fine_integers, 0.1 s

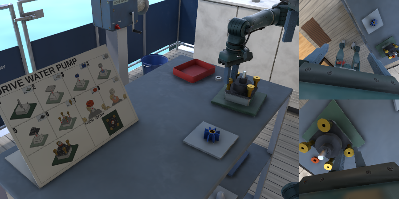R 452 -325 966, 0 0 -100, 90 44 0, 26. L 472 89 1267, 0 0 -100, 0 -100 0, 110. Base. Camera 860 672 1510, -8 -85 -53, -100 9 1
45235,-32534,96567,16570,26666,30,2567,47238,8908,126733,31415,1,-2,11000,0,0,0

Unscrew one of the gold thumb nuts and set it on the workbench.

45236,-32535,96767,9367,29971,37,1586,47229,8907,126748,31415,0,0,11000,1,8,-2
